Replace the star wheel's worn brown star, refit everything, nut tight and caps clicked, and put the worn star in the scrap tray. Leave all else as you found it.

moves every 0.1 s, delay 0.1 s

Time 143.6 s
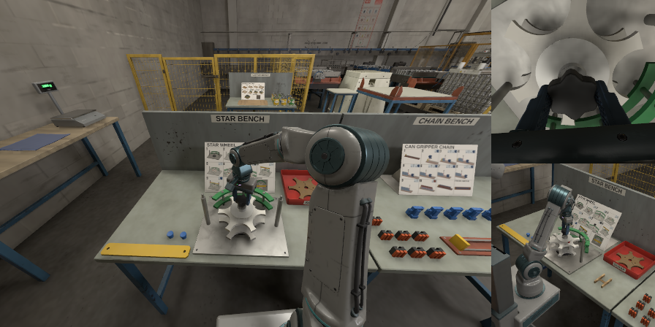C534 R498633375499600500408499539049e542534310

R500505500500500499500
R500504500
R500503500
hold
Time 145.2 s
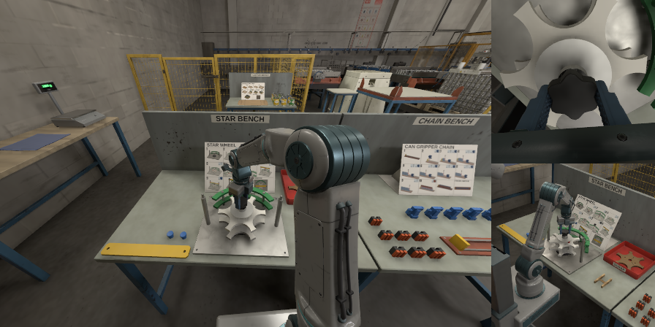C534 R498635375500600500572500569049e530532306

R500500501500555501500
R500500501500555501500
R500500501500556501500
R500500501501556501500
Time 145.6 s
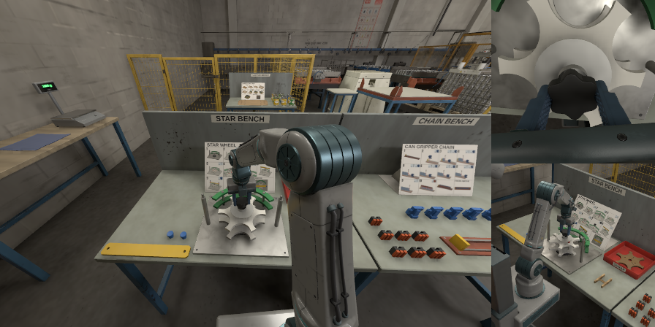C534 R498635375501600500600499494049e527532305

R500500501501555501500
R500500501501555501500
R501500501501556501500
R501500501501556501500
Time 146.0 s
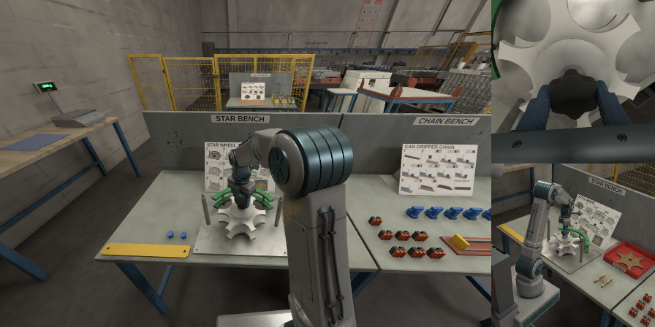C534 R498635375500600499563499422049e523532304

R501500501501555501500
R501500501501555500500
R501500500501556500500
R501500500501556500500
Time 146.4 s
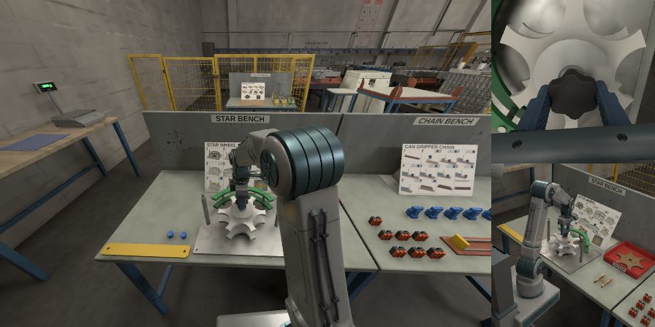C534 R498635375500600499486499401049e520532302

R501500500501553500500
R501500500501538500500
R501500500501521500516
R501500500501504500500
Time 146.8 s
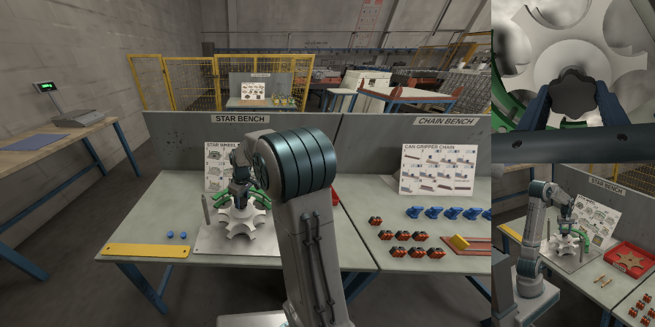C534 R498635375500600500434500425065e518532302

R500500500500489500500
R500500500500470500500
R500500500500455500500
R500500500500448500500
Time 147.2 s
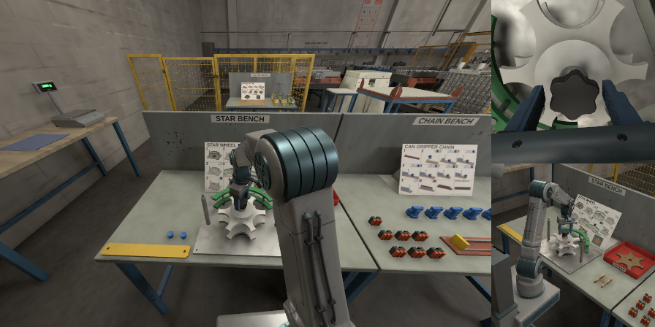C534 R498635375500600500468500405065e519532302

R500500500501446500500
R500500500501446500500
R500499500500447499500
R500500500500447499500
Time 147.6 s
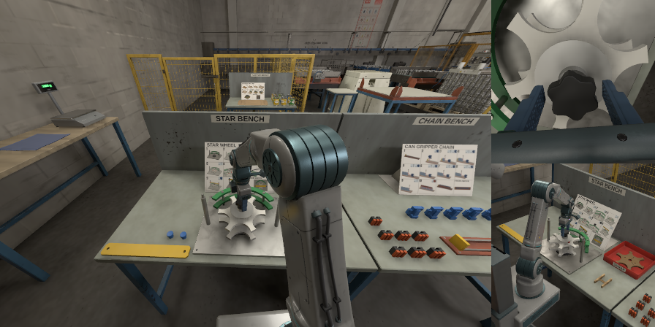C534 R498635375500600500545500411065e522532303

R500500500500446500500
R501500500500446500500
R500500500500447500500e511501505
R499500500500447500500
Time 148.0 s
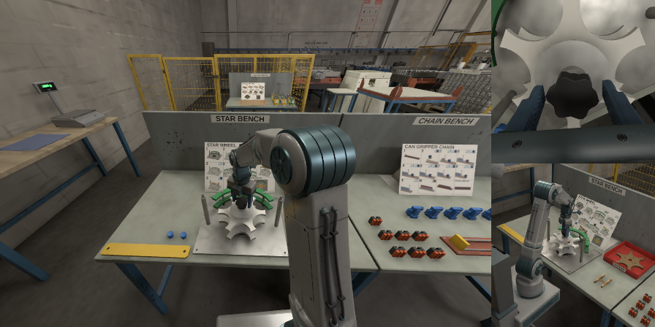C534 R498635375500600500598500480065e526532304

R501500500500447500500
R501500500500446499500
R500500500500446499500
R500499500500447500500
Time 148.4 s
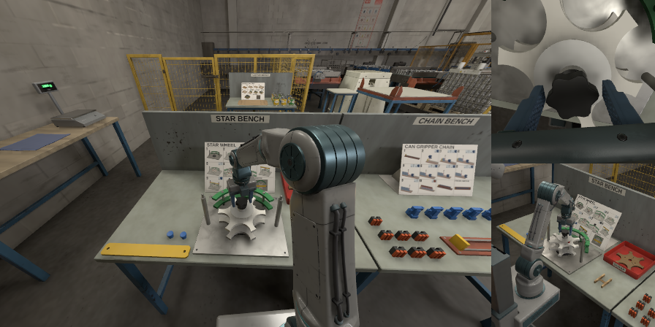C534 R498635375500600500583500556065e530532306

R500499500500447500500
R500500500500446500500
R500500500500446500500
R500500500500447500500
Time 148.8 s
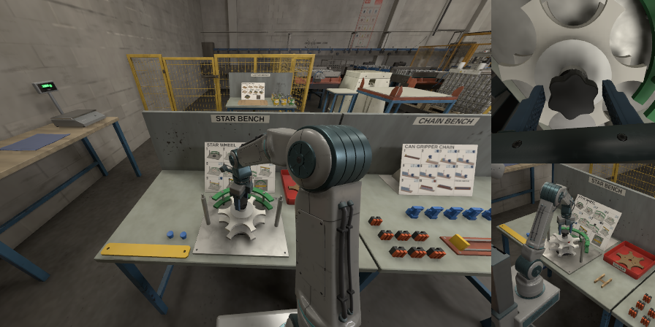C534 R498635375500600500517500599065e533533307

R500500500501447500500
R500500500501447500500
R500500500500447499500
R501500500500446499500
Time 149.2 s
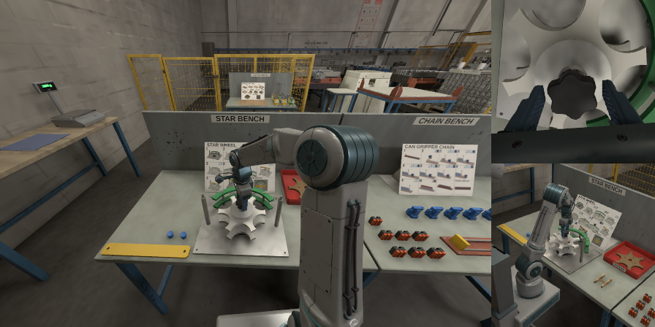C534 R498635375500600500442500581065e537534309

R500500500500446500500
R500500499500447500500
R500500500500451500500
R500500500500469500500
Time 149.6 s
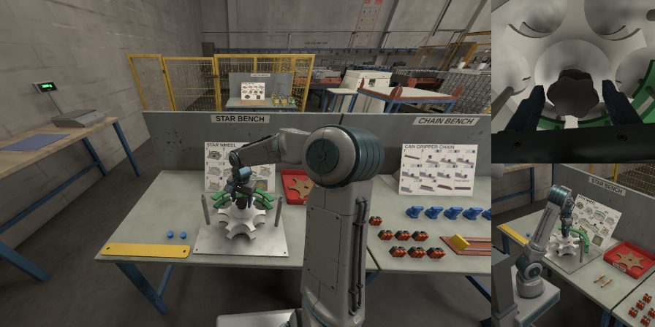C534 R498635375500600500404500527065e542535311

R500500500500488500500
hold
hold
R500500500500501500472
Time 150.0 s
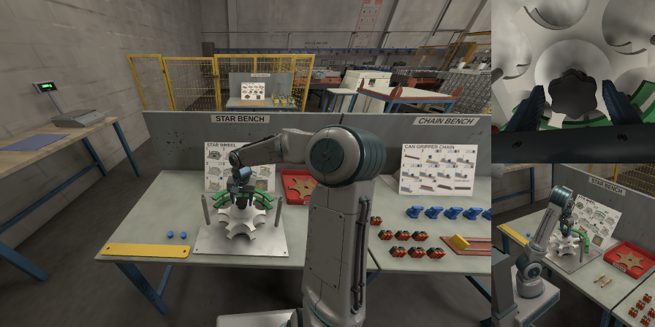C534 R498635375500600500401500516065e543535312

hold
hold
hold
R501499500500504500500
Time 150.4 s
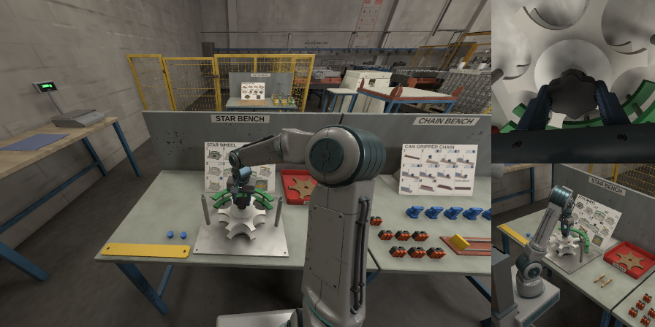C534 R498635375500600500401500517049e543535312

R500500500500522500500
R500500500500542501500
R500500500500552501500
R500500500500553501500
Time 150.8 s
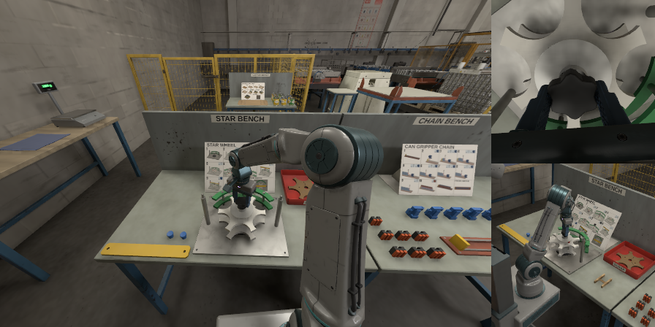C534 R498635375500600500429500571049e539534310

R500500500500553501500
R500500500500554501500
R500500500500554501500
R500500500500553501500
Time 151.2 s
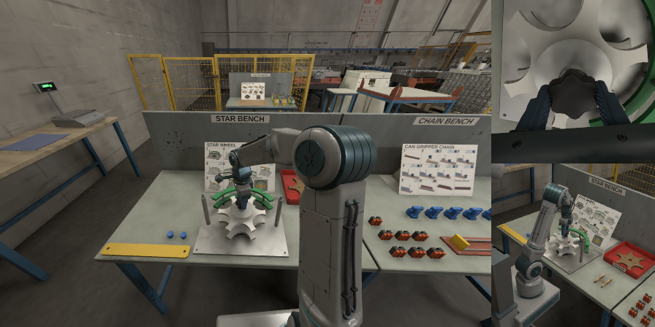C534 R498635375500600500501500600049e534533308

R500500500500553501500
R500500501500554501500
R500500501500554500500
R500500501500554500500
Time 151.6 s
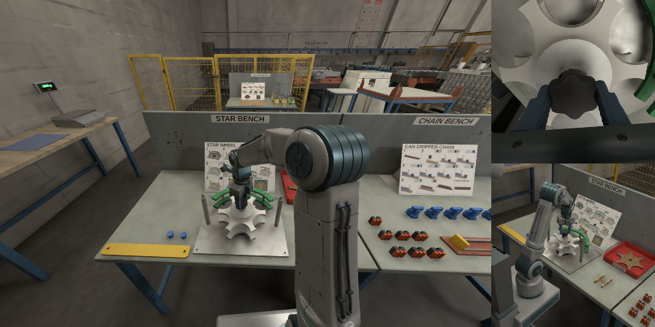C534 R498635375500600500572500569049e530533306

R500500501501553501500
R500500501501553500500
R500500501500554500500
R500500501501554501500
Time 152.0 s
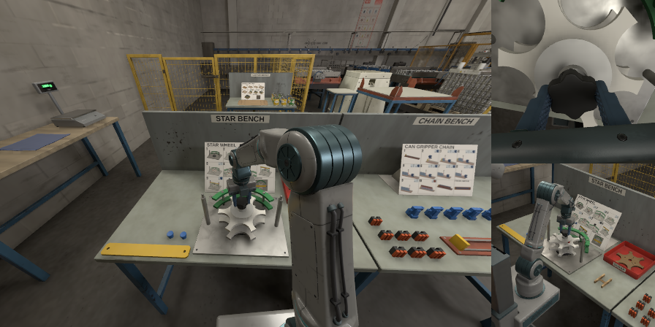C534 R498635375500600499600500506049e527532305

R500499501501553500500
R501499501500553500500
R501499501501554500500
R501499501501554500500
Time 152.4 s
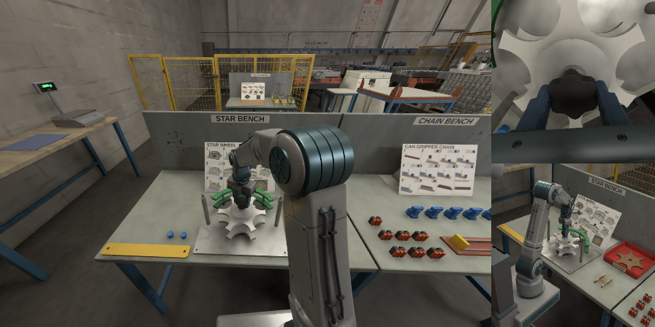C534 R498635375500600500574500433049e524532304

R501499501500554500500
R501499501501554500500
R501499500501553500500
R501499500500553500500e496500498
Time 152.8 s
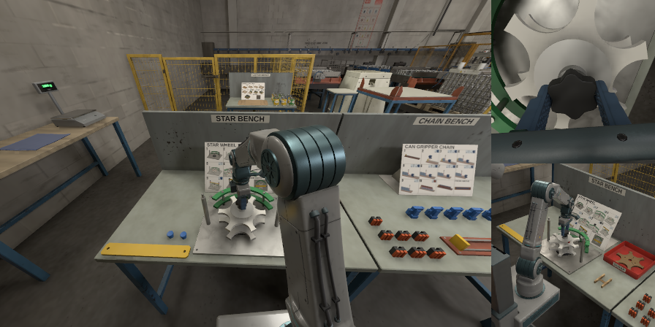C534 R498635375500600500504500400049e520532302

R501499500500554500500
R501499500500551500500
R501499500500537500500
R501499500500521500516
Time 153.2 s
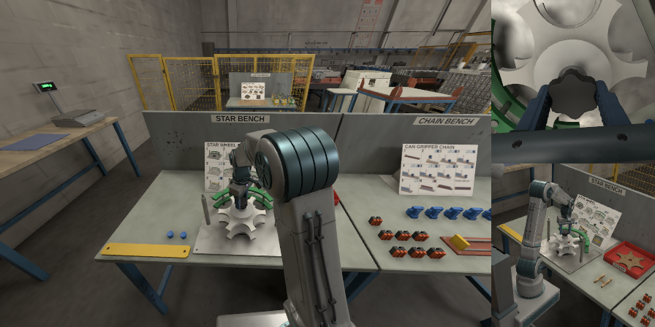C534 R498635375500600500439500421049e518532302

R501499500500504500500
R500500500500489500500
R500500500500470500500
R500500500500455500500
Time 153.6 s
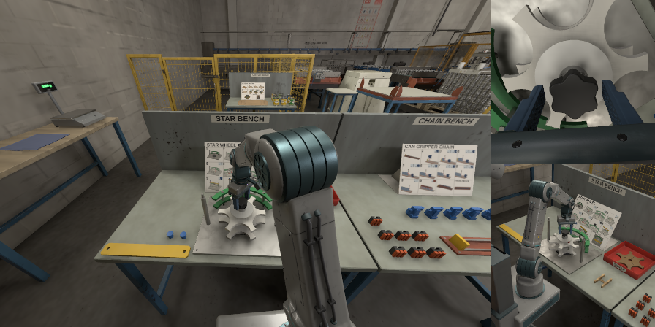C534 R498635375500600500451500413065e519532302

R500500500500448500500
R500500500500446500500
R500500500500446500500
R500500499500447500500
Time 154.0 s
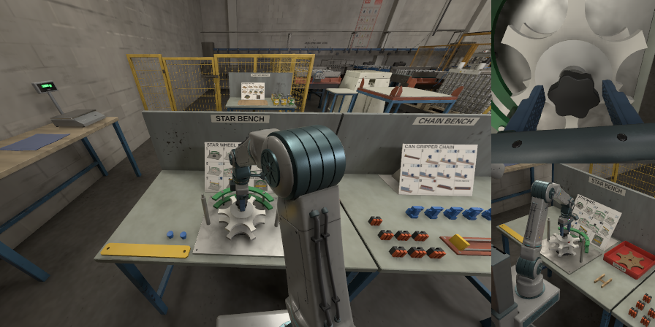C534 R498635375500600500527500404065e522532303

R500500500500447500500
R500500500500446500500
R500500500500446500500
R500500500500447500500
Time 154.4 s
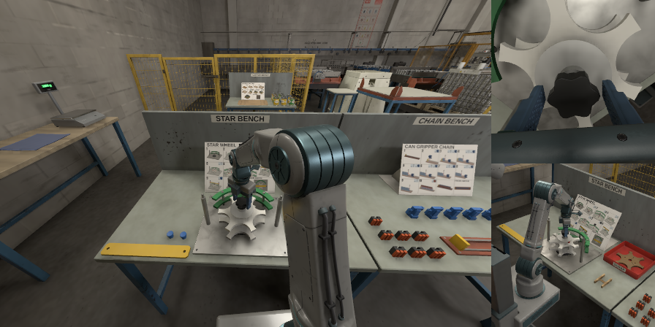C534 R498635375500600500588500452065e525532304

R500500500500447500500
R501500500500446500500
R501500500500446500500
R500499500500447500500
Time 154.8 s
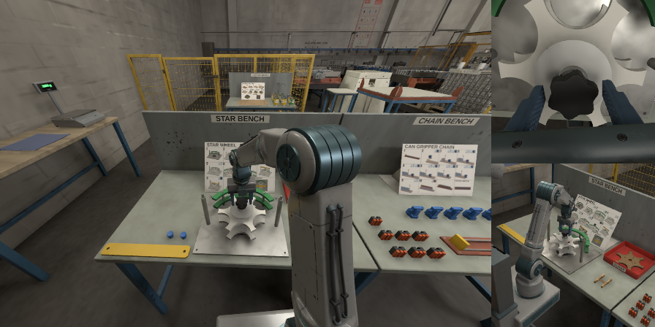C534 R498635375500600500592500539065e528532305

R499499500500447500500
R500500500501447500500
R500500500501446500500
R500500500500446499500
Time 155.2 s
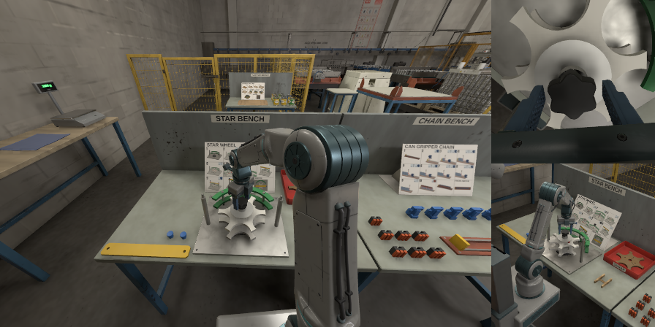C534 R498635375500600500546500589065e532532306

R500500500500447499500
R500500500500447500500e513502505
R501500500500447500500
R501500500500447500500
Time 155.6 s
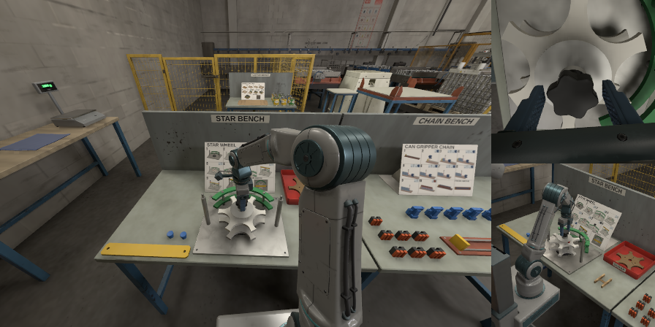C534 R498635375500600500459500591065e536533309

R500499500500446500500
R500499500500446500500
R500500500500447500500
R500500500501451500500
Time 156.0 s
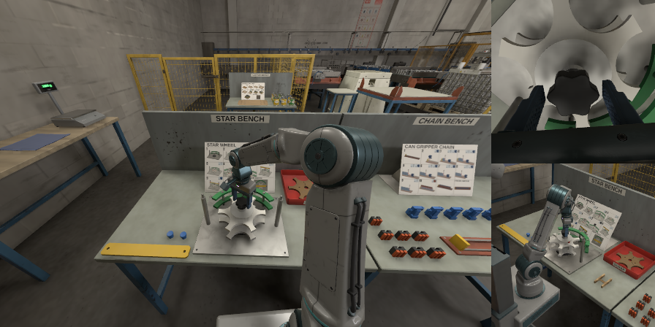C534 R498635375500600499410500544065e541535311

R500500500501469500500
R500500500500488500500
hold
R500500500
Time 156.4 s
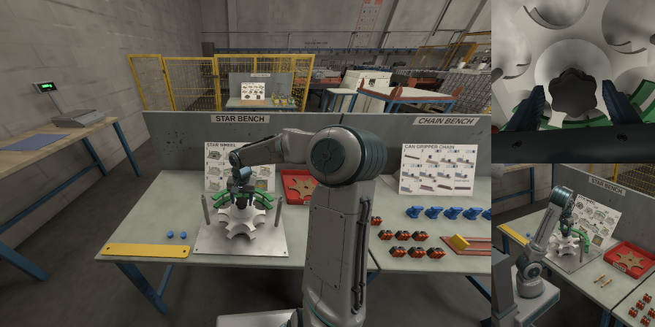C534 R498635375500600500401500516065e543535312

R501500499500501500472
hold
R500500500
hold
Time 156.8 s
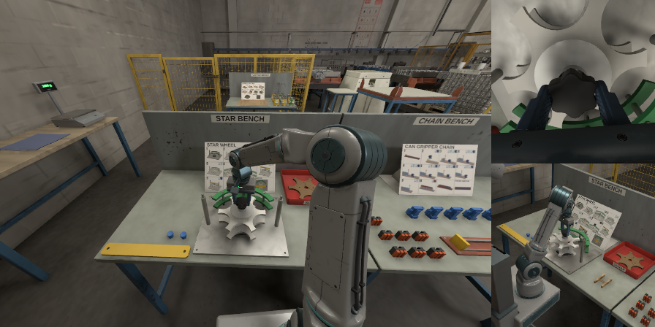C534 R498635375500600500401500517049e543535311

R500500500500504500500
R500500500500522500500
R500500500500542500500
R500500500500552500500
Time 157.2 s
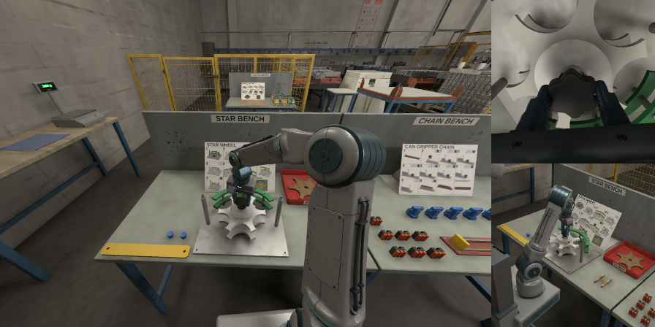C534 R498635375500600500417500556049e541534310

R500500500500553500500
R500500500500553501500
R500500500500554501500
R500500500500554501500
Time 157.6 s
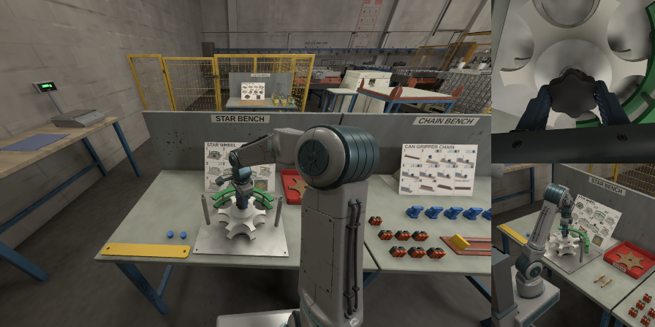C534 R498635375500600500472500596049e536533308

R500500500500553501500
R500500500500553501500
R500500501500554501500
R500500501500554501500
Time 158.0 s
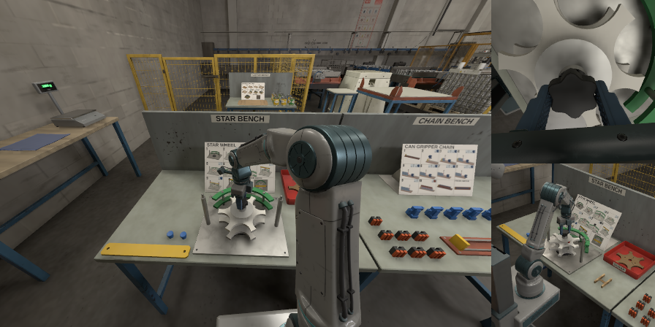C534 R498635375501600500549500587049e531533307

R500500501500554501500
R500500501501553501500
R500500501501553501500
R500500501501554501500
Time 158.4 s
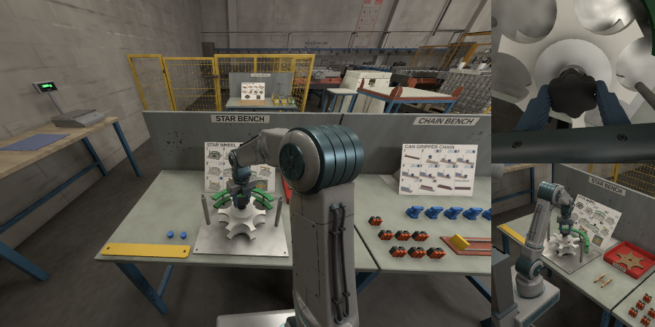C534 R498635375501600499599499516049e528532305

R500500501501554501500
R500500501501553501500
R500500501501553501500
R500500501501554500500
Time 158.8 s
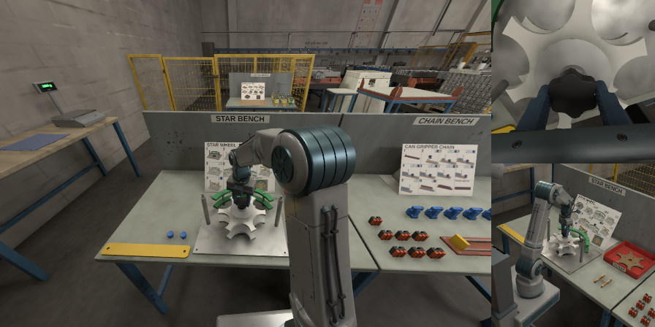C534 R498635375500600499586499449049e525532304

R501500501501554500500
R501500501501554500500
R501500501501554500500
R501500500501553500500
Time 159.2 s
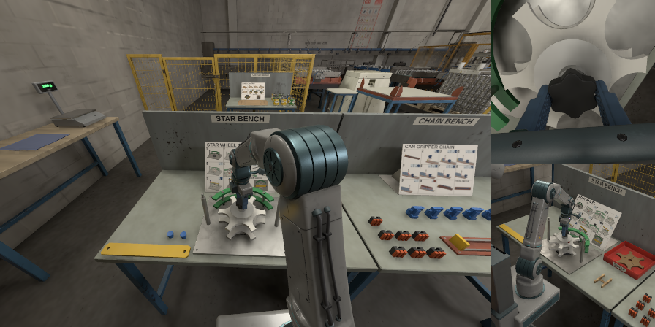C534 R498635375500600499523499403049e521532303

R501500500501553500500
R501500500501554500500
R501500500501551499500
R501500500500537499500
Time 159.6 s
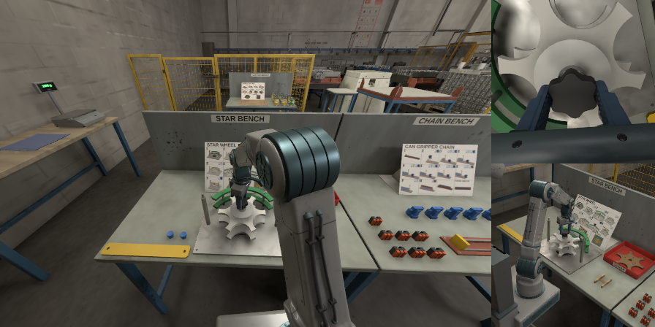C534 R498635375500600499448499415049e518532302

R501500500500521499516
R501500500501504499500
R501499500500489499500
R500499500500470500500
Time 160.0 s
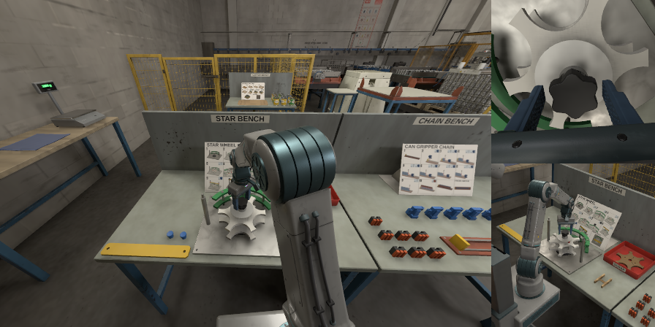C534 R498635375500600500439500421065e518532301

R500500500500454500500
R500500500500448500500
R500500500500447500500
R500500500500446500500
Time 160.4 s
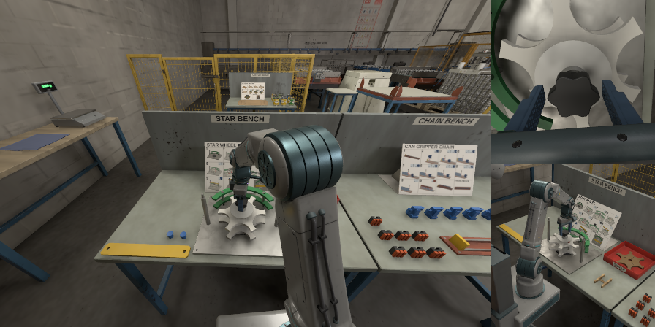C534 R498635375500600500507500400065e521532302

R500500500500446500500
R500500500500447500500
R500500500500447500500e511500504
R500500500500446500500
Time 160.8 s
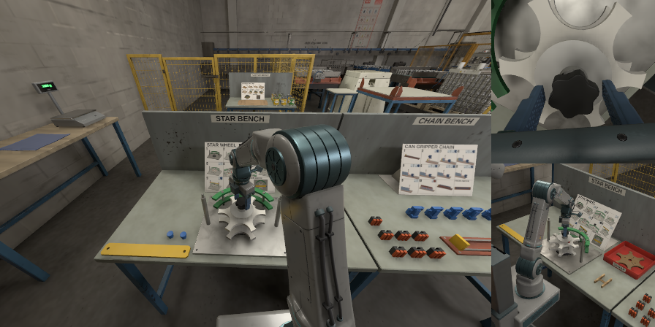C534 R498635375500600500576500435065e524532304

R501500500500446500500
R500500500500447500500
R500500500500447499500
R500500500501446500500
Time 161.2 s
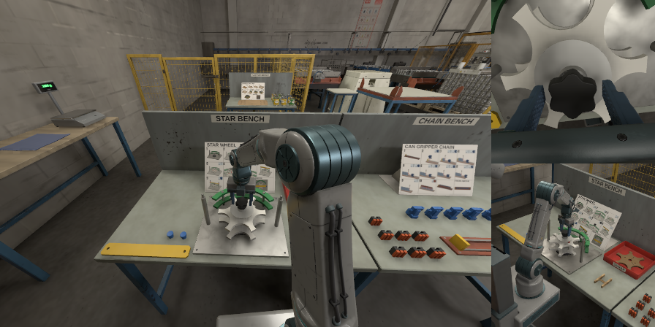C534 R498635375500600500600500510065e528532305

R500500500500446500500
R500499500500447500500
R500499500500447500500
R500500500500447500500
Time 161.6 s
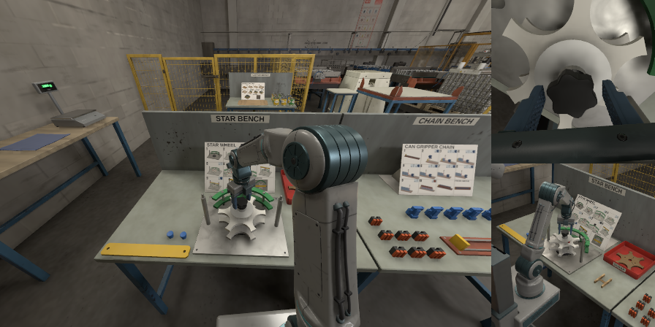C534 R498635375500600500562500578065e531532306

R500500500501446500500
R500500500501446500500
R500500500500447499500
R500500500500447499500
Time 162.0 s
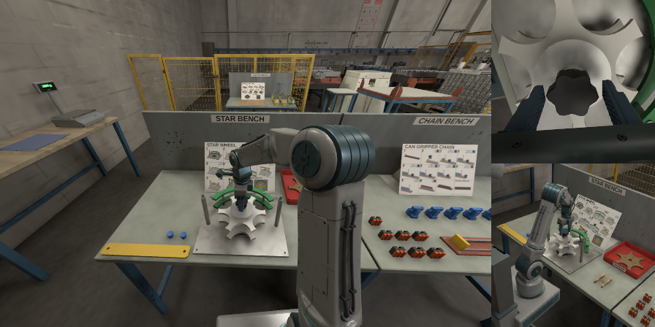C534 R498635375500600500478500598065e535533308

R500500500500447500500
R501500499500447500500
R500500500500446500500
R500500500500446500500
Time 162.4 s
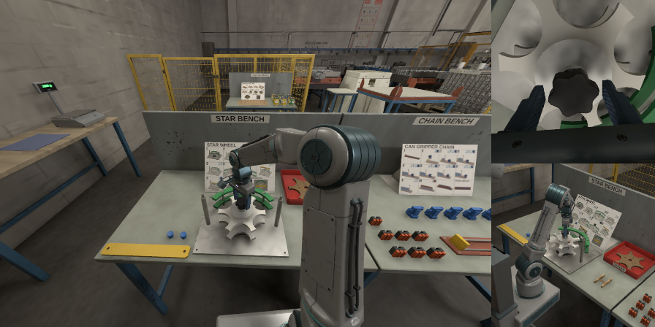C534 R498635375500600500420500560065e539534310

R500499500500450500500
R500499500500469500500
R500500500500489500500
hold
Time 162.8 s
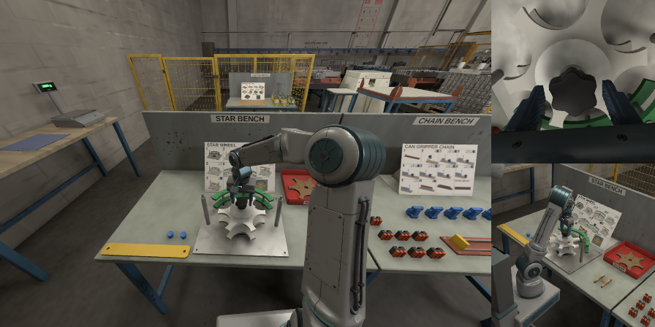C534 R498635375500600500401500517065e542535311

hold
hold
R500500499500500500472
hold
hold
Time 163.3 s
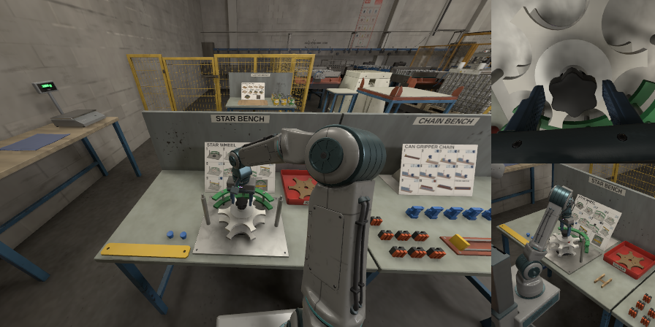C534 R498635375500600500401500517049e542535311

hold
R501500500500504500500
R501500500500522500500
R501500500500542500500
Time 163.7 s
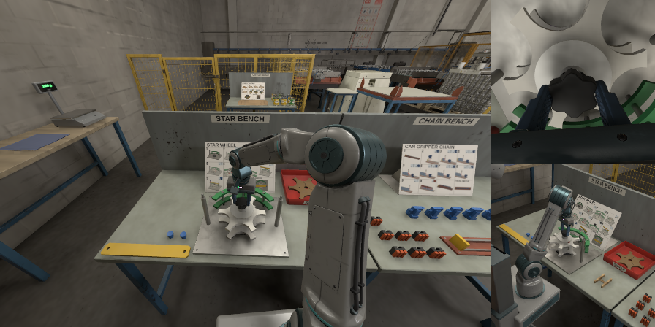C534 R498635375500600500404500529049e541535311

R501500500500552500500
R501500500500554500500
R501500500500554500500
R501500500500554500500
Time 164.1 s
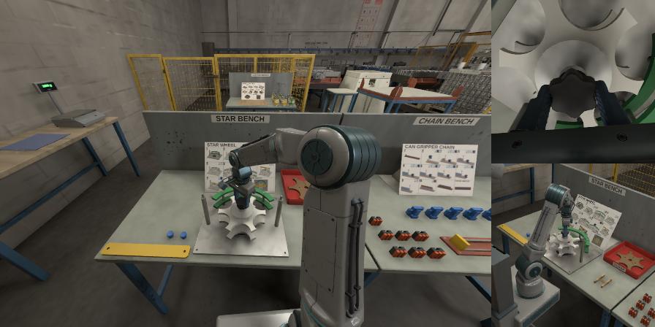C534 R498635375500600500453500588049e537533308

R501500500500554500500
R501500500500554501500
R501500500500554501500
R501500499500553501500
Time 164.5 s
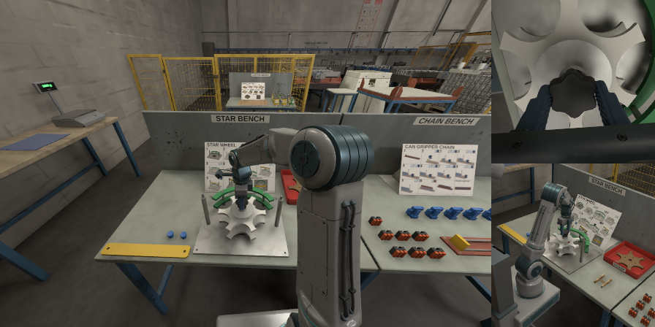C534 R498635375500600500521500598049e532533307

R501500499500553500500
R501500499500554500500
R501500499500554500500
R501500499500554500500
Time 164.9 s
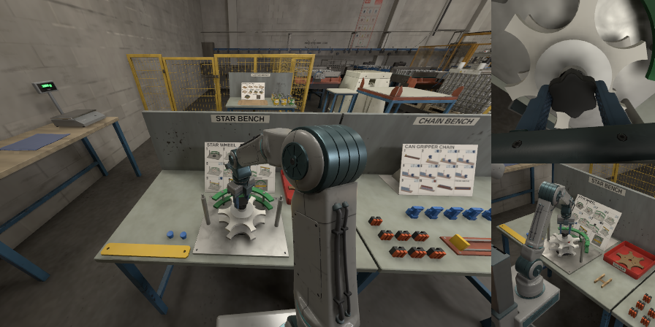C534 R498635375500600500590500544049e529532305

R501500499500553500500
R501500499500553500500
R501500499500554500500
R501500499500554500500
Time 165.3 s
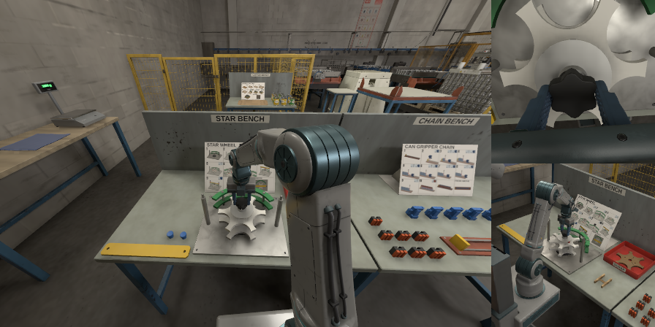C534 R498635375500600500597500477049e525532304

R501500499500553500500
R500500499500553500500
R500500499500554500500
R500500499500554500500
